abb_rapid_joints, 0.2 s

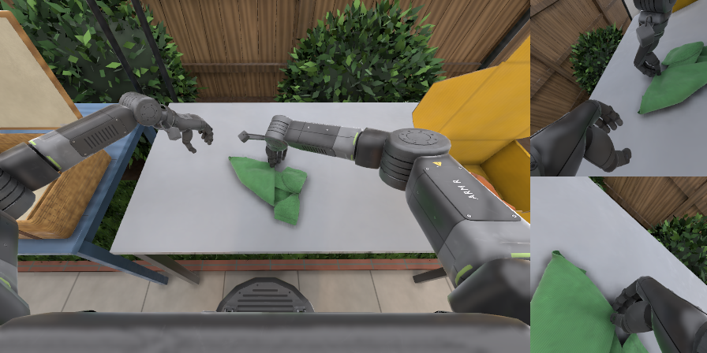R joints 72 12 -97 67 53 -61 67, 555 -23 19, -21 0 -98, 98 0 -21, 1, tips 15 39 125, 21 56 126, 4 55 126, -13 57 122, -27 59 109. L joints 67 48 -75 83 83 -48 -14, 557 216 112, 0 0 -100, -71 70 0, 42, tips 15 -18 124, 21 -75 126, 4 -75 125, -12 -75 122, -27 -77 110. Torso joints 331. Base. Head 0 54. Camera 74 2 631, 57 0 -82, 0 -100 0
T_ROB_R: MoveAbsJ [72.4,12.2,-97.2,66.9,53.0,-61.0,67.2], vmax, fine, tool0;
T_ROB_R: g_MoveTo 1.3;
T_ROB_R: Set_thumb [14.8,39.0,125.1];
T_ROB_R: Set_index [20.7,55.7,125.8];
T_ROB_R: Set_middle [4.0,54.9,125.8];
T_ROB_R: Set_ring [-12.7,57.2,121.7];
T_ROB_R: Set_little [-27.4,59.1,109.2];
T_ROB_L: MoveAbsJ [67.2,47.7,-75.5,83.3,83.0,-48.3,-14.0], vmax, fine, tool0;
T_ROB_L: g_MoveTo 41.5;
T_ROB_L: Set_thumb [14.7,-18.3,124.2];
T_ROB_L: Set_index [21.1,-75.0,125.6];
T_ROB_L: Set_middle [4.2,-74.8,125.3];
T_ROB_L: Set_ring [-12.2,-75.2,121.8];
T_ROB_L: Set_little [-27.5,-77.0,109.6];
Set_torso [330.6];
Set_base [0.0,0.0,0.0];
Set_head [0.1,54.4];

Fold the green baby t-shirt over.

T_ROB_R: MoveAbsJ [72.4,12.7,-97.5,68.3,51.4,-61.0,68.8], vmax, fine, tool0;
T_ROB_R: g_MoveTo 0.0;
T_ROB_R: Set_thumb [14.8,46.0,124.1];
T_ROB_R: Set_index [20.7,49.7,124.8];
T_ROB_R: Set_middle [4.0,48.9,124.8];
T_ROB_R: Set_ring [-12.7,52.2,121.7];
T_ROB_R: Set_little [-27.4,54.1,109.3];
T_ROB_L: g_MoveTo 41.7;
T_ROB_L: Set_thumb [14.8,-18.1,124.3];
T_ROB_L: Set_index [21.1,-74.5,125.6];
T_ROB_L: Set_middle [4.2,-74.9,125.2];
T_ROB_L: Set_ring [-12.2,-75.3,121.7];
T_ROB_L: Set_little [-27.4,-77.2,109.6];
Set_head [0.1,54.3];
